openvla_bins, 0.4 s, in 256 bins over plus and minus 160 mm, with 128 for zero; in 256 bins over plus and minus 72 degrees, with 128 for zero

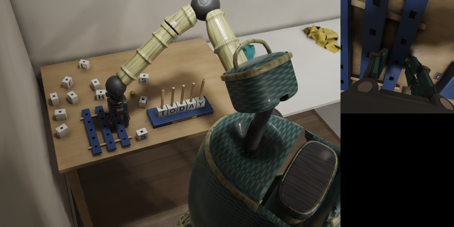R -240 38 1487, -7 66 75, 93 -23 29, 56. Base. Camera 1178, 6 -66 -75

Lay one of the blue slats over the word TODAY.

128 128 128 128 128 128 56 128 128 128
